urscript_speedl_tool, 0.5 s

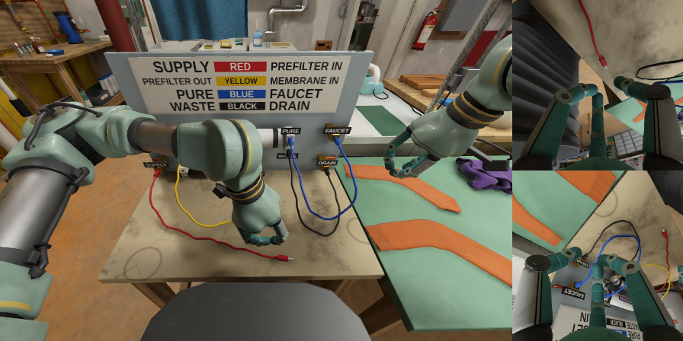R 315 287 334, -15 95 26, -97 -9 -22, 19, tips 0 -35 147, 7 4 147, -7 4 147. L 29 381 217, 28 96 -1, 8 -2 100, 19, tips 0 36 146, 8 -4 147, -7 -4 147. Base. Head 0 41. Camera 527, 0 66 75, 100 0 0

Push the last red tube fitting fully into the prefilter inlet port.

speedl(in_tool([0.000, 0.001, 0.000, 0.00, 0.00, 0.00]), a=5) # right
rq_move(222) # right
set_thumb([0.000, 0.000, 0.000]) # right
set_index([0.000, 0.000, 0.000]) # right
set_middle([0.000, 0.000, 0.000]) # right
speedl(in_tool([0.006, 0.010, 0.143, 0.08, 0.01, 0.33]), a=5) # left
rq_move(221) # left
set_thumb([0.000, 0.000, 0.000]) # left
set_index([0.000, 0.000, 0.000]) # left
set_middle([0.000, 0.000, 0.000]) # left
set_base([0.000, 0.000, 0.000])
set_head([0.00, 0.00])
